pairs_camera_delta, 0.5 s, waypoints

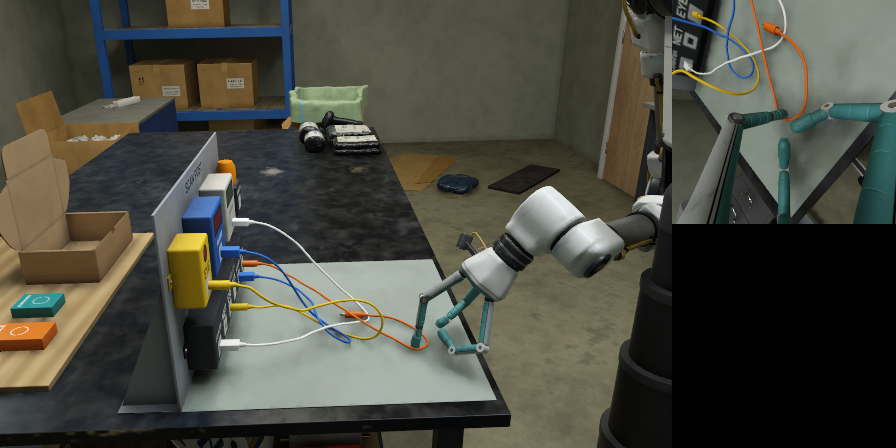R 135 199 959, -63 72 31, 78 60 19, 9, tips 0 0 200, 14 8 146, -14 8 146. Camera 541, -2 -93 -36

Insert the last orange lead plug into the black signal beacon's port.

position x=-15 y=-53 z=+14 rotation rx=+0.0 ry=-1.8 rz=+0.4 grip=+1 thumb thumb_x=+0 thumb_y=+1 thumb_z=-1 index index_x=+0 index_y=+0 index_z=+0 middle middle_x=+0 middle_y=+0 middle_z=+0
